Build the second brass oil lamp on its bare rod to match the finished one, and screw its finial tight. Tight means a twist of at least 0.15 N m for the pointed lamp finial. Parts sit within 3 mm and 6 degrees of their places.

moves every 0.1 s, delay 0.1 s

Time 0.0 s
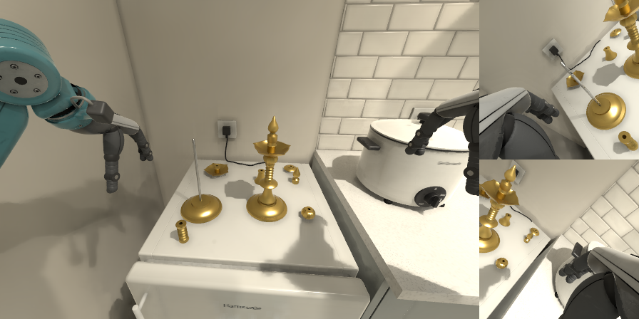C528 R577537312500600500512500599096t515488623i521606624m504606625e617539258 L444549331500600500488500401096t515512623i521394624m504394625e392552288 E506528

hold
Rt500506501i500494501m500494500 L507501501500500498500
Rt500511501i500489501m500488500 L517503502499500495500e502497502
Rt500511501i500488501m500488500 L529507502499502491500e502496502
Rt500512500i500488500m500488500 L538509501499503487500e506504504
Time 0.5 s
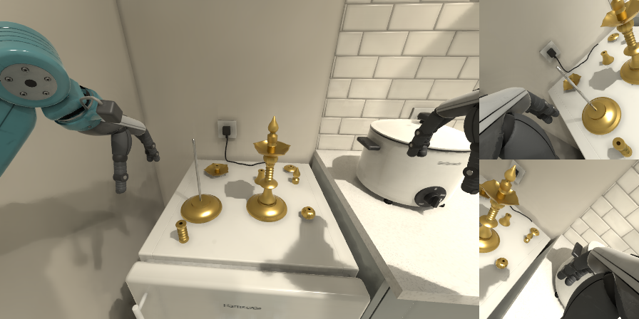C528 R577536312500600500512500599086t515496624i521597626m504598625e616539258 L449550331505600499487500401096t515512623i521394624m504394625e393551289 E506528

Rt500512500i500489500m500488500 L541510499498505483500
Rt500512500i500489500m500488500 L539510497497506482500
Rt500505500i500498500m500499500 L533511494496507482500
Rt501515499i500492499m500496499 L529511493496507482500
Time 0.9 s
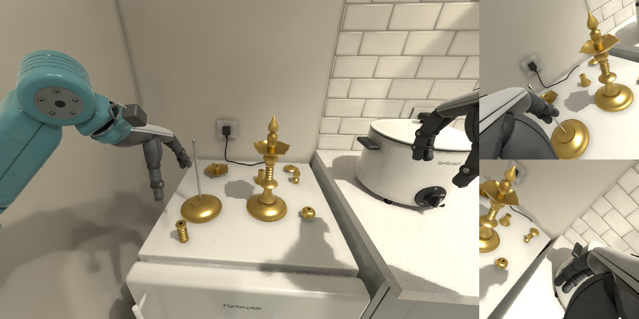C528 R577536312500600500512500599059t515510624i521583626m504584625e616539258 L467554330528596494480500402096t515512623i521394624m504394625e396556290 E506528

Rt500503500i500497500m500496500 L525511492496507482500
Rt500507500i500494500m500495500 L523511491496507482500
Rt501516497i500487498m500491499 L521511489495506482500
Rt500497500i500501500m500499500 L518510489494505482500
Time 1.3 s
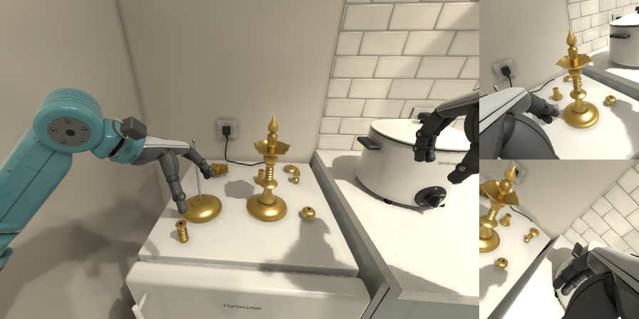C528 R577536312500600500512500599047t515517624i521578625m504580625e616539258 L478559326550585484470500405096t515512623i521394624m504394625e397566288 E506528

L516510488494504482500
Rt499489501i500508501 L515511488494503482500
L514511487493503482500
L513510487493502482500
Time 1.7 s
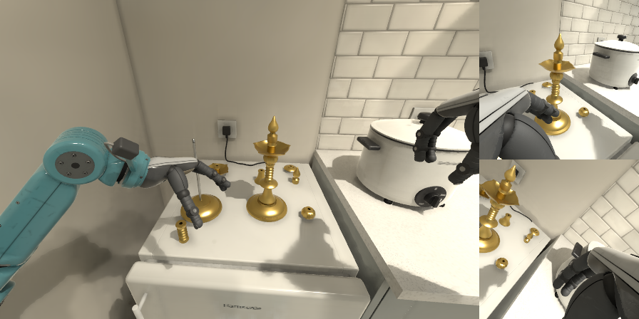C528 R577536312500600500512500599050t515515624i521579625m504579625e617539258 L486562320569567474464500407096t515512623i521394624m504394625e396578283 E506528

L512510487493501482500
L511511486493500482500
L510511486493499482500
L510510485494498482500
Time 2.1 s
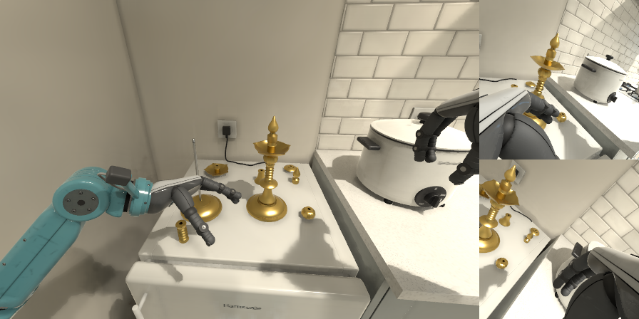C528 R577536312500600500512500599050t515514624i521580625m504579625e616539258 L491566314584543467463500407096t515512623i521394624m504394625e397590273 E506528

R506498504500499502500 L510510485494498482500
R514496511501498504500e507496490 L509511484493497482500
R521494516501497507500e510494485 L509511484494497482500
R523493517501496509500e509495486 L509510484494496482500
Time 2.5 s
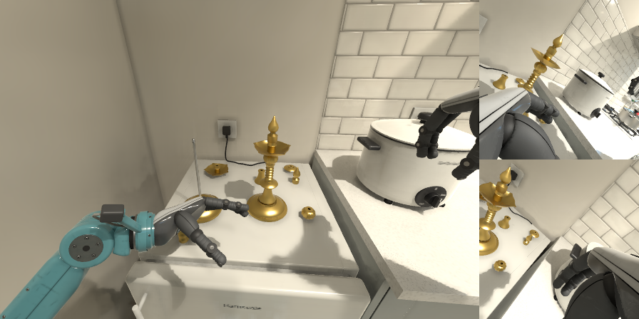C528 R580535315496600500510500599050t515514624i521580625m504579625e618539257 L495569308593517467467500406096t515512623i521394624m504394625e399602260 E506528

R522493517501495511500e507498489 L509510483494495482500
R521494517501495511500 L509511482495495482500
R521494516501495511500 L509510480496495482500
R520495515500495511500 L509510479496494482500
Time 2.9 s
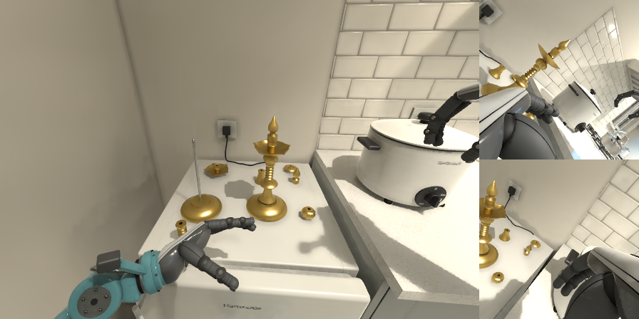C528 R589532322480598500503500600050t515514624i521580625m504579625e620537252 L499572300596489474474500404096t515512623i521394624m504394625e405612242 E506528

R521495515500495510500 L511512473496493484500
R522494516500496510500 L514513465497491488500
R521493516500496509500 L513511465498492492500
R519494515500497507500 L510508472499496496500e506496466
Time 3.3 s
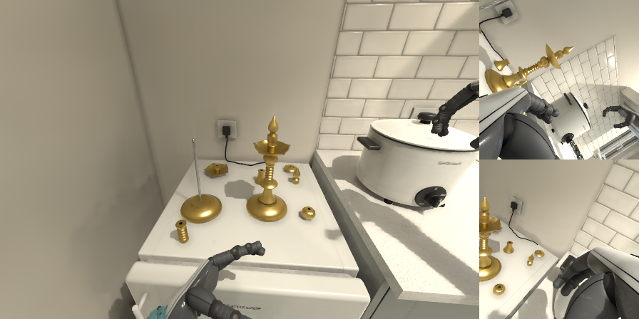C528 R598530328465594498496500600050t515514624i521580625m504579625e619537255 L504576288594468486485500401096t515512623i521394624m504394625e413616220 E506528

R513496511500498504500 L506505484500499498500
L503502493
R501500501
hold
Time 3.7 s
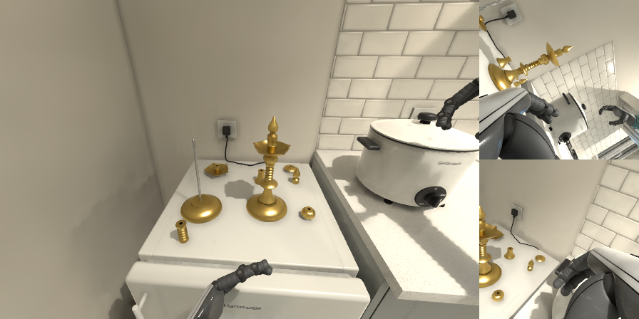C528 R602528332460592497493500600050t515514624i521580625m504579625e616534258 L506578282593465489488500401096t515512623i521394624m504394625e414615210 E506528

hold
B504501505
B513506517
B524511532
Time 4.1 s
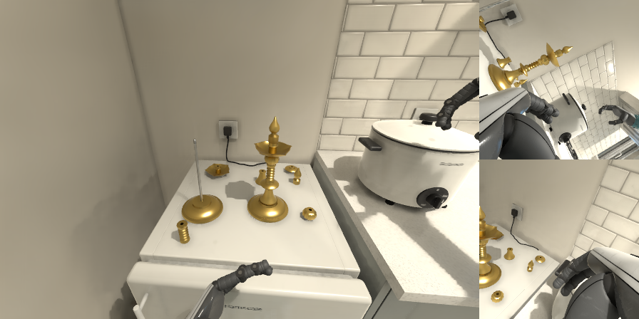C528 R602528332460592497493500600051t515514624i521580625m504579625e616534258 L506578283593465488488500401096t515512623i521394624m504394625e414615211 E506528

B535517547
B544521558
B550524565
B551525569
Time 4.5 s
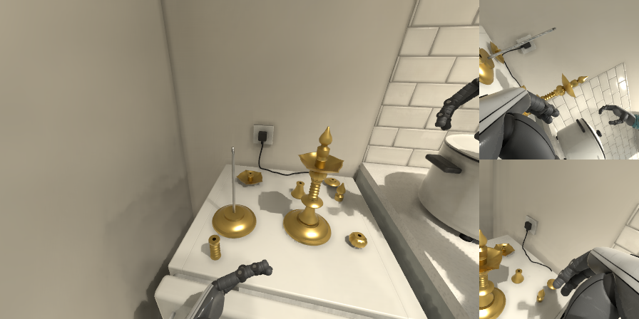C528 R602528332460592497493500600051t515514624i521580625m504579625e618534252 L506578282593465488488500401096t515512623i521394624m504394625e415615210 E506528

B550525568
B546523562
B539519552
B529514540
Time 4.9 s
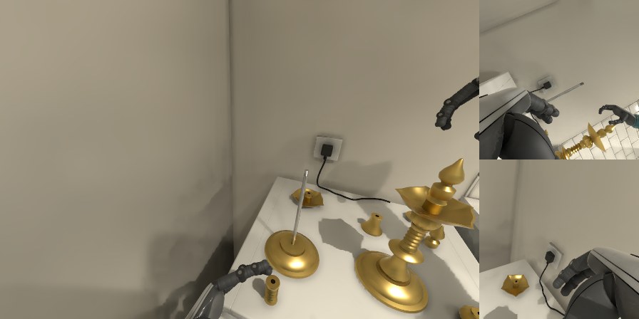C528 R602528332460592497493500600051t515514624i521580625m504579625e618534253 L506578282593465488487500401096t515512623i521394624m504394625e415615209 E506528

B518508525
B507503509
hold
hold
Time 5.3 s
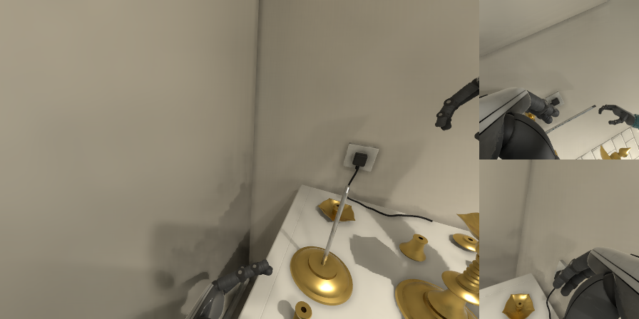C528 R602528332461592497493500600051t515514624i521580625m504579625e616534258 L506578282593465488487500401096t515512623i521394624m504394625e414615210 E506528

R500500500
hold
hold
hold
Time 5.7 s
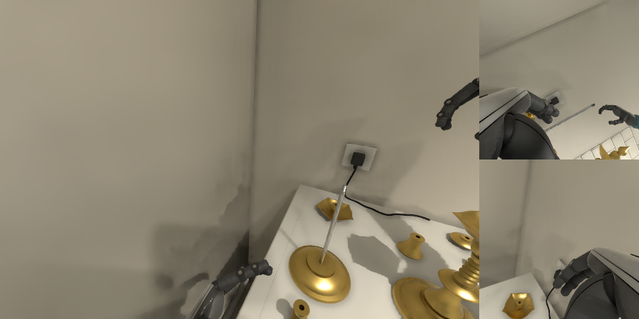C528 R602528332460592497493500600051t515514624i521580625m504579625e616534258 L506578282593465488487500401096t515512623i521394624m504394625e414615211 E506528

hold
R500501500 L500498500
R500501500e501499498 L500495500e495496504
Re501497497 L500493500e493492506
Re501495496 L500490499e494489505
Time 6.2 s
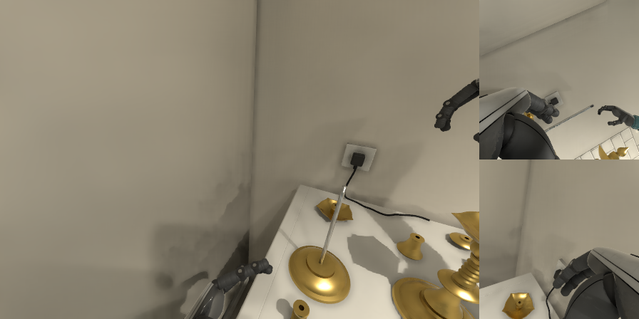C528 R602529332460592497493500600051t515514624i521580625m504579625e616535258 L506577283593465488488500401096t515512623i521394624m504394625e413616212 E506528

R500501500e501495495 L500488499e495487504
Re502494494 L500486500e495485504
Re502493493 L500484500e496483504
Re502491492 L500481500e497482504
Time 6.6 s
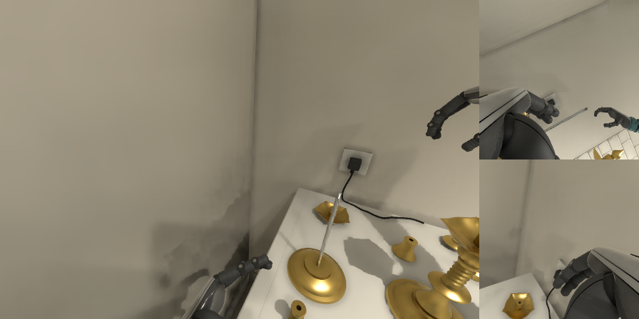C528 R603535335460592497493500600051t515514624i521580625m504579625e617538259 L506578285593465488487500401096t515512623i521394624m504394625e411616216 E506528

R500501501e501490492 L500480500e497480504
Re501490492 L500479500e497479503
Re501490491 L500479500e497479503
Re501490492 L500479500e499480502
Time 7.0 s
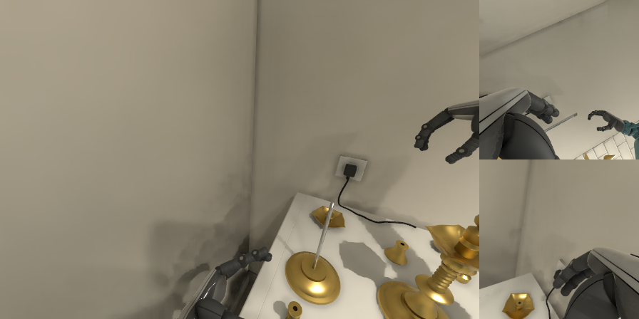C528 R603544339460592497493500600051t515514624i521580625m504579625e618543259 L507577289593465488487500401096t515512623i521394624m504394625e411617221 E506528

Re501490492 L500478500e500480501
Re501489492 L500478500e499479502
R500500499e501489492 L500479500e498479502
Re500489493 L500480500e498479502
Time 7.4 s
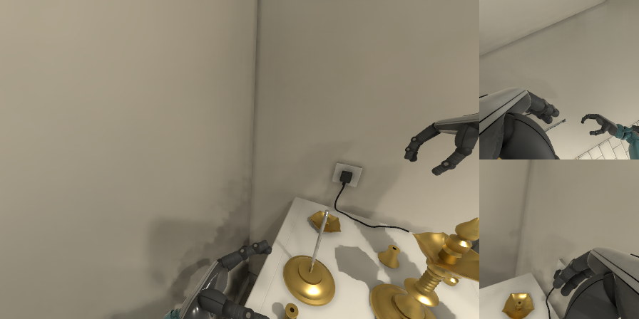C528 R603553342460592497493500600051t515514624i521580625m504579625e618547259 L507577292593465488487500401096t515512623i521394624m504394625e410617226 E506528

Re500488493 L500481501e496478504
Re500488494 L500483501e493477506
R500499500e500490495 L500485500e494480505
Re500492496 L500488500e496485504
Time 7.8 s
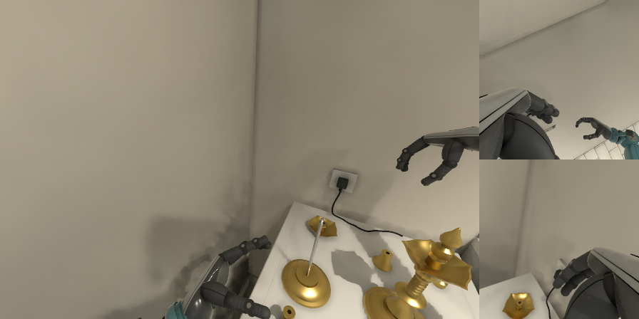C528 R604562345460592497493500600051t515514624i521580625m504579625e619551259 L507578295593465488487500401096t515512623i521394624m504394625e409616230 E506528

Re500494497 L500490500e497489503
Re500495498 L500493500e497491503
R500499500 L500495500e497493503
hold
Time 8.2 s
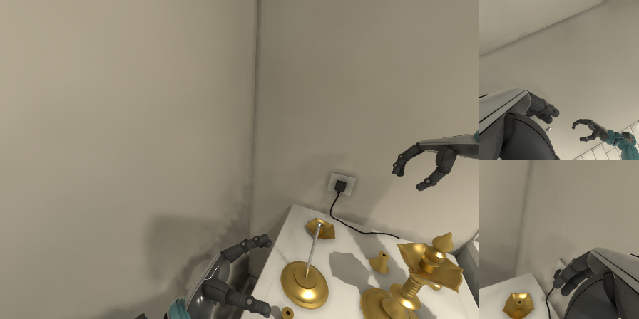C528 R604566346460592497493500600051t515514624i521580625m504579625e618552259 L508578297593465488487500401096t515512623i521394624m504394625e407615233 E506528

hold
hold
E494503
E472514
E440531
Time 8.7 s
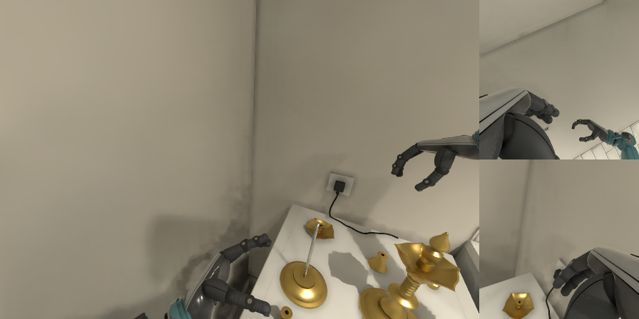C528 R603566347460592497492500600051t515514624i521580625m504579625e618552260 L507578297593465489488500401096t515512623i521394624m504394625e406615234 E506528

E407548
E383560
L496501502 E373565
E379562
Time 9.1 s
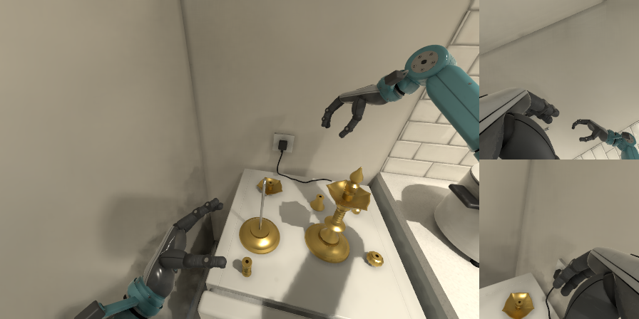C538 R556562376463592484460500592051t515514624i521580625m504579625e599548300 L482574298591465520521500402096t515512623i521394624m504394625e408610205 E487538

E400551
E434534
hold
hold
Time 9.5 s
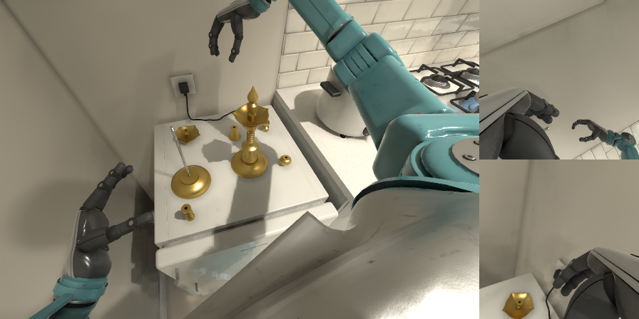C551 R482556390474592469423500564051t515514624i521580625m504579625e555542341 L451568287573465559563500422096t515512623i521394624m504394625e426604170 E460552

hold
hold
hold
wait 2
Le504501500
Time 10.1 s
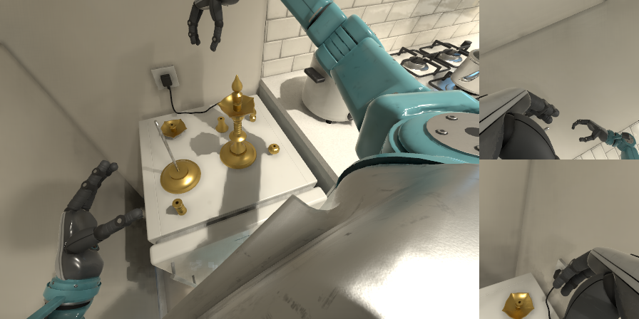C553 R475555390476592468420500560051t515514624i521580625m504579625e549542344 L449567285570465562566500425096t515512623i521394624m504394625e429604168 E457553

Le515504501
Le526508502
Le525507503
hold
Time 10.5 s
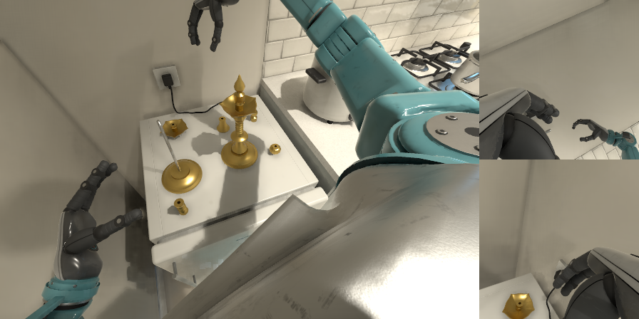C553 R475555390476592468420500560051t515514624i521580625m504579625e551542344 L449568285570465562566500425096t515512623i521394624m504394625e436606168 E457553

hold
hold
hold
hold
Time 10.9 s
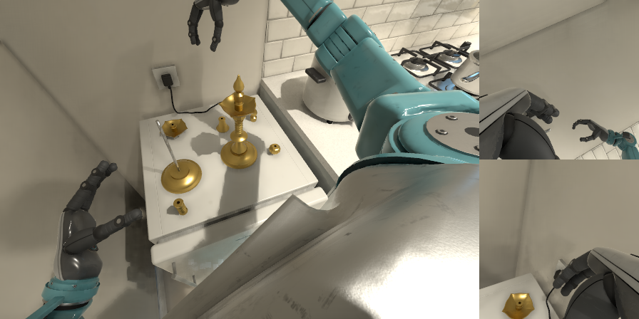C553 R475555390476592468420500560051t515514624i521580625m504579625e550542344 L449568285570465562567500425096t515512623i521394624m504394625e439606168 E457553

R503509501498500502500
R506520502495499504500
R511532504492499505500
R512540506491499506500
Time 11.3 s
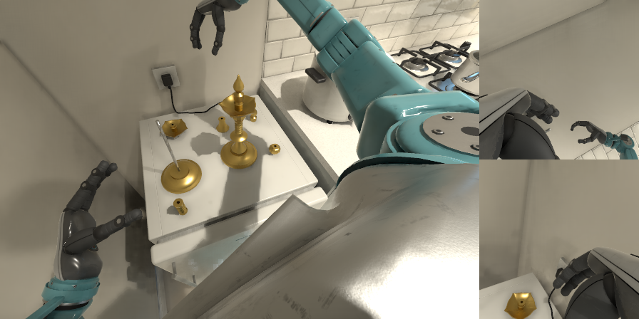C553 R476559390474590465420500560051t515514624i521580625m504579625e552544343 L449568285570465562566500425096t515512623i521394624m504394625e439606169 E457553

R513547508491500506500
R512549508492501506500
R511550508493503505500
R510550509495505504500
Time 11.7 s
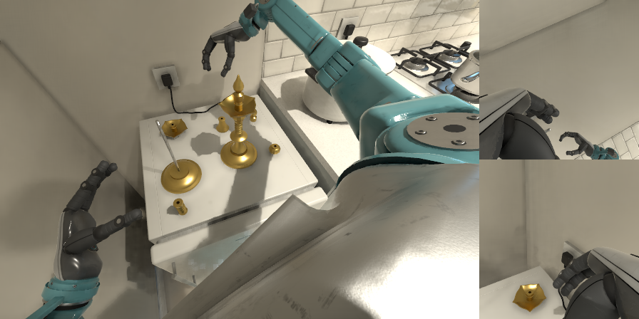C553 R481578392466582454420500560051t515514624i521580625m504579625e553553341 L449568285570465562567500425096t515512623i521394624m504394625e439606168 E457553

R509550509496507503500
R509550509498508502500
R508549507499508501500
R507546505500507500500
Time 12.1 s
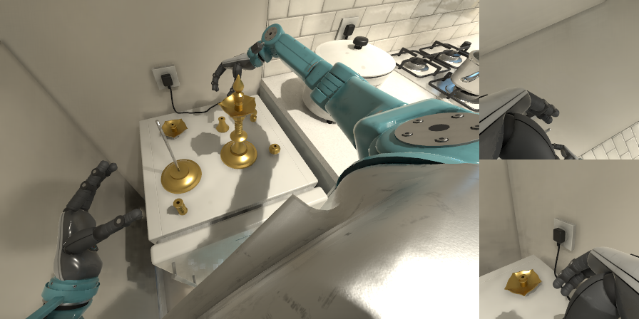C553 R485599396458577452425500567051t515514624i521580625m504579625e552561339 L449568285570465562567500425096t515512623i521394624m504394625e439606168 E457553

R505538502501505499500
R504528500
R503516499
hold
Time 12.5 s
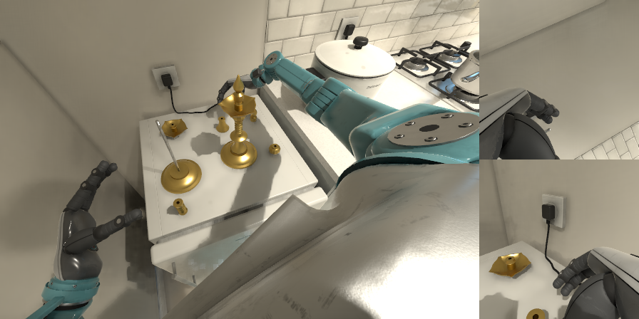C553 R487615397454577456431500572051t515514624i521580625m504579625e550567336 L449568285570465562567500425096t515512623i521394624m504394625e439606168 E457553

hold
hold
hold
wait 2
R500499501
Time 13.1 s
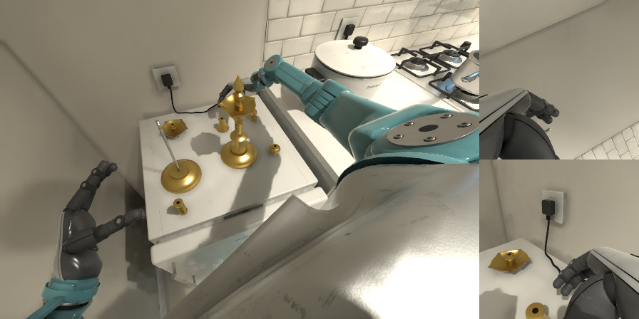C553 R487617397455578456431500572051t515514624i521580625m504579625e550568336 L449568285570465562567500425096t515512623i521394624m504394625e439606168 E457553

hold
R500500500
hold
R500501499t500504500i500497500m500497500
R496509495t500506500i500495500m500495500
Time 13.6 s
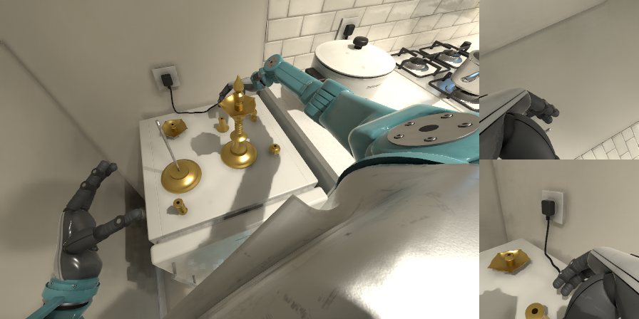C553 R487617397455578456430500572050t515514624i521580625m504579625e550568336 L449568285570465562567500425096t515512623i521394624m504394625e439606168 E457553

R492517492i500495500
R490519490t500504500i500495500m500495500e499507496
R491517492t500504500i500495500m500495500
R494513494i500495500m500495500
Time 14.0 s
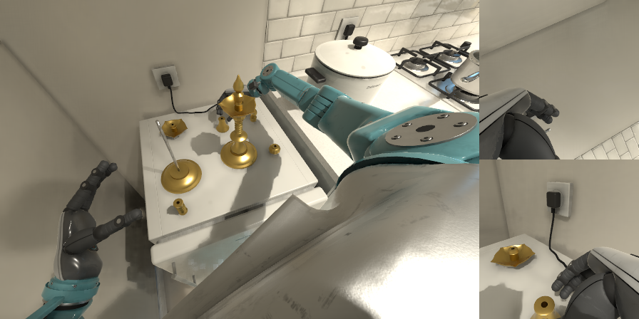C553 R484623394455578456430500572039t515520624i521574625m504573625e550570335 L449568285570465562567500425096t515512623i521394624m504394625e439606168 E457553

R495509495t500504500i500495500m500495500
Rt500504500i500495500m500495500
R499502499t500504500i500495500m500495500
Rt500504500i500495500m500495500
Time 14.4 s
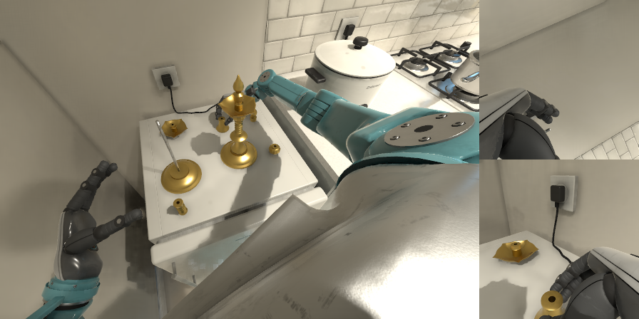C553 R483626393455578456431500572028t515524624i521567625m504567625e549572334 L449568285570465562566500425096t515512623i521394624m504394625e439606168 E457553

Rt500504500i500497500m500495500
Rt500504500i500500499m500501500
Rt500503499i500496499m500499499
Rt501513496i500490497m500495498
Rt502521493i499484495m500491497
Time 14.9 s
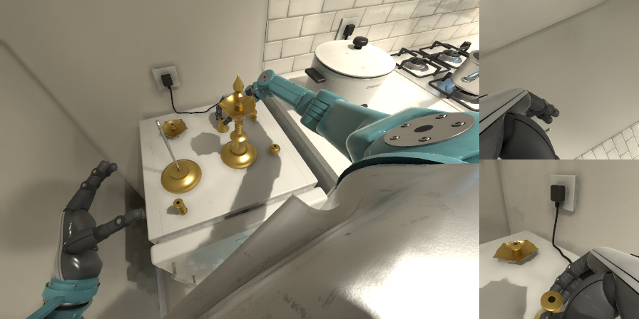C553 R482626393455578456431500572022t516528624i521565625m504565625e549572334 L449568285570465562566500425096t515512623i521394624m504394625e439606168 E457553

Rt502524492i499482494m500491497
hold
hold
Rt502524491
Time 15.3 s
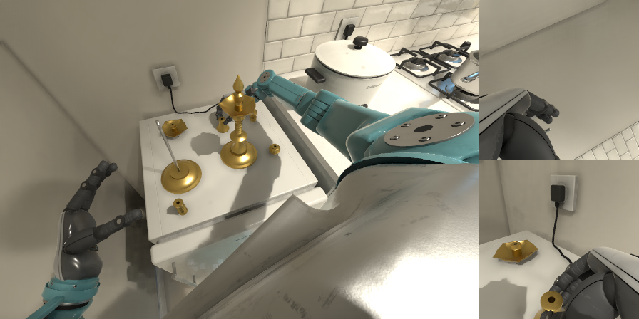C553 R482626393455578456431500572019t516529624i521563625m504562625e549572334 L449568285570465562567500425096t515512623i521394624m504394625e439606168 E457553

Rt502521493i499485495m501494498
Rt501516495i499488496m501495498
R500499500
R500496500
R499491501
R498482502t502518495i499487496
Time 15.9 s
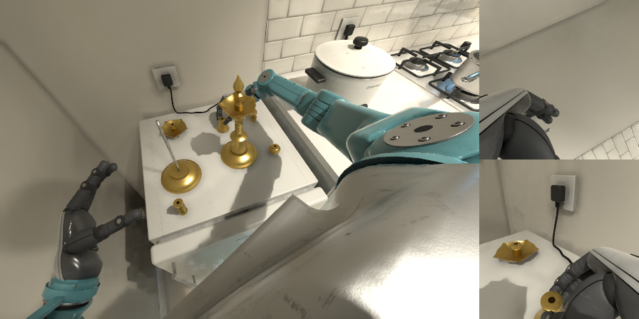C553 R483626392455578456430500572019t515529624i521563625m504563625e549572334 L449568285570465562566500425096t515512623i521394624m504394625e439606168 E457553

R497473502t503520494i499485495m500494498
R495465499t504523492i499484494m500493497
R493459496t504524491i500483494m500492497
R490454491
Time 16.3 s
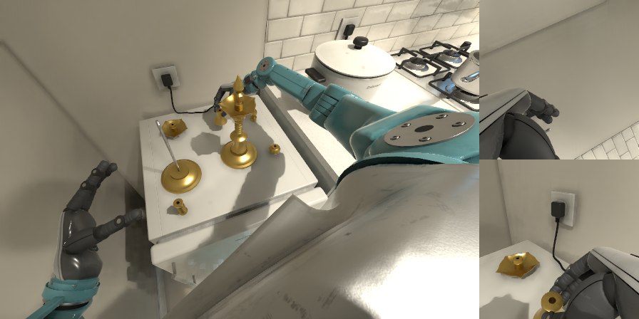C553 R481614392455578456431500572019t514529624i520563625m504563625e553569335 L449568285570465562566500425096t515512623i521394624m504394625e439606168 E457553

R486452487500501500500
R483453481500503500500e519483503
R482455477499504501500e519483502
R482458473499505501500
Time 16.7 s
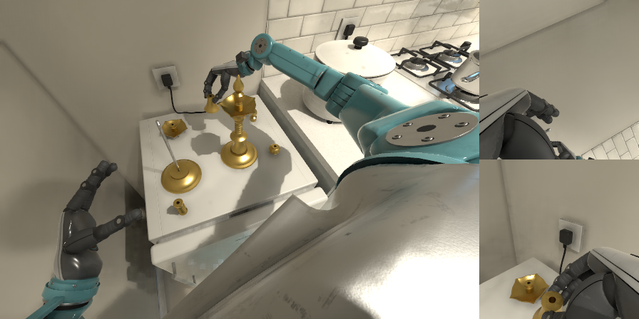C553 R474595386454578458433500574018t514530624i522563625m504563625e561563336 L449568285570465562566500425096t515512623i521394624m504394625e439606168 E457553

R481461470500506501500
R480462466500506501500
R480464463499507500500t505523492
R480466460499508500500
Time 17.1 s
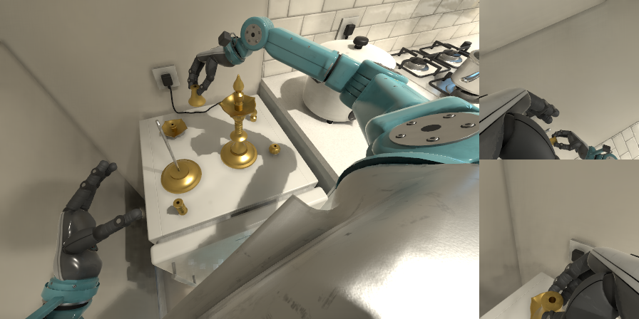C553 R466579373450578462439500579018t514530624i522563626m504563625e567557337 L449567285570465562566500425096t515512623i521394624m504394625e439606168 E457553

R480467458499508501500
R481470455499508501500
R482473454499508500500
R484479456499507500500
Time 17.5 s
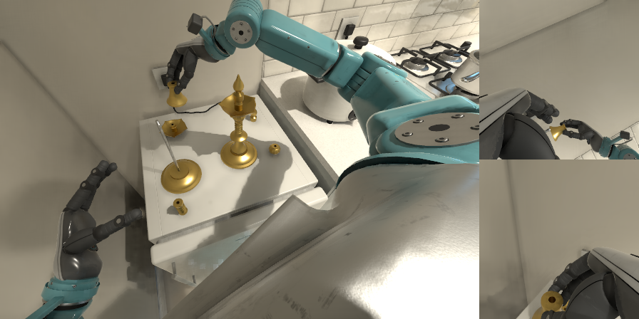C553 R457566355446578468450500586018t515530624i522563626m504563625e565554338 L449568285570465562566500425096t515512623i521394624m504394625e439606168 E457553

R487484460500506500500
R489491466
R491497473
R493502481499500500500t505523492i498482493
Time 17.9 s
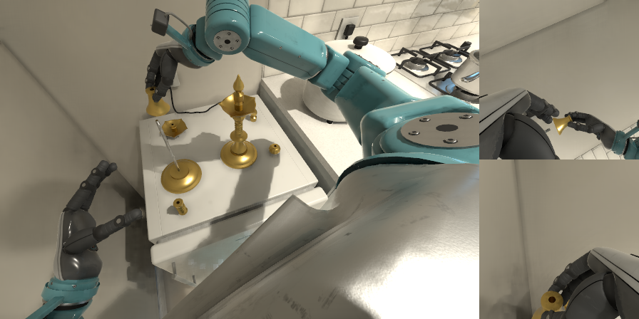C553 R452560339444578472456500590018t515530624i522563626m504563625e556555340 L449568285570465562567500425096t515512623i521394624m504394625e439606168 E457553

R496503488
R498502494
hold
hold
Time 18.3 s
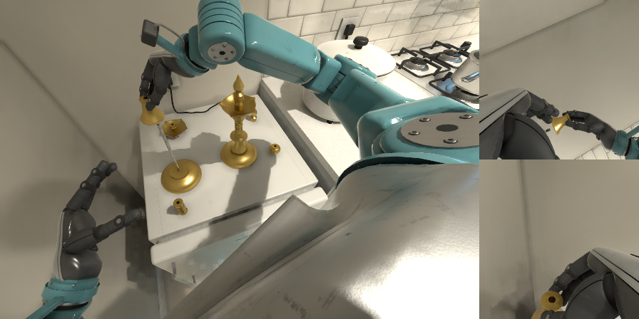C553 R450561335444578472456500590018t515530624i522563625m504562625e553556340 L449568285570465562567500425096t515512623i521394624m504394625e439606168 E457553

hold
R501501500504500498500
R502503500507500496500
R502503500506500496500
R501502500
